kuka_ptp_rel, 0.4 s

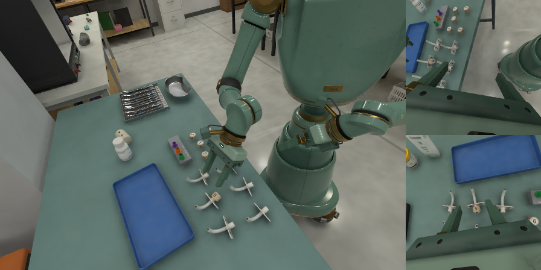R joints 23 24 -14 103 38 -118 96, 511 -363 132, 40 -39 -83, -70 -71 0, 55. L joints 44 3 -55 85 95 -95 118, 376 -126 143, -24 -62 -75, -57 71 -41, 110. Torso joints 398. Camera 879 -241 660, -69 -25 -68, -22 97 -13

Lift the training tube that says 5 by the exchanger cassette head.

R: PTP_REL {A1 -0.45, A2 -4.38, A3 4.91, A4 2.50, A5 -2.75, A6 -2.31, A7 -4.34}
L: PTP_REL {A1 2.99, A2 1.81, A3 -3.24, A4 2.77, A5 0.68, A6 2.65, A7 2.03}
SET_torso({t1 -36.6})
